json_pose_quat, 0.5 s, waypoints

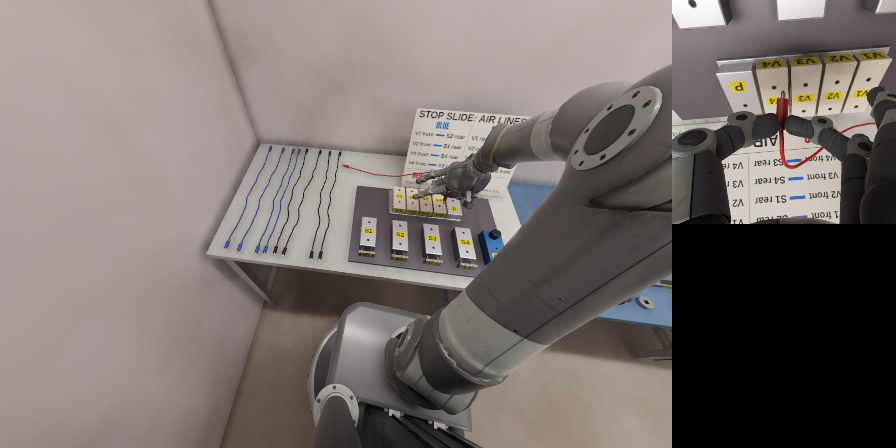R 584 -89 955, 30 7 -95, 2 100 8, 5, tips 0 -17 159, 30 96 176, 0 11 161, -30 96 176. Base. Head 13 57. Camera 8 172 1547, 53 12 -84, 22 -98 0
{"arm": {"position": [0.584, -0.089, 0.955], "rotation": [0.149, 0.017, 0.988, 0.038], "gripper": 0.005, "thumb": [0.000, -0.017, 0.159], "index": [0.030, 0.096, 0.176], "middle": [0.000, 0.011, 0.161], "ring": [-0.030, 0.096, 0.176]}, "base": [0.000, 0.000, 0.000], "head": [0.220, 0.997]}

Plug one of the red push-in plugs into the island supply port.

{"arm": {"position": [0.642, -0.151, 0.933], "rotation": [0.259, -0.022, 0.963, 0.068], "gripper": 0.000, "thumb": [0.000, 0.002, 0.146], "index": [0.030, 0.094, 0.176], "middle": [0.000, -0.018, 0.140]}}
